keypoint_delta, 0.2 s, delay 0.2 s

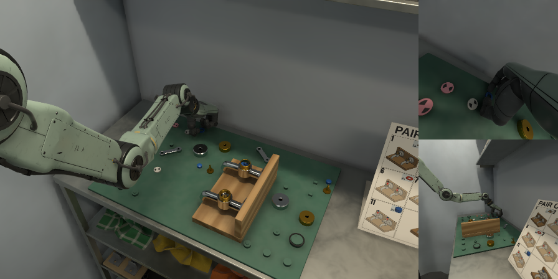R -53 833 984, 0 100 0, 64 0 77, 6, tips 23 37 129, 24 73 130, 8 53 85, -14 48 75. Base. Camera 841, -2 66 75, 100 3 0

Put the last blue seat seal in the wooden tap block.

R500495500504500505496500496t500506498i500494498m500500493r500501496 B500500500
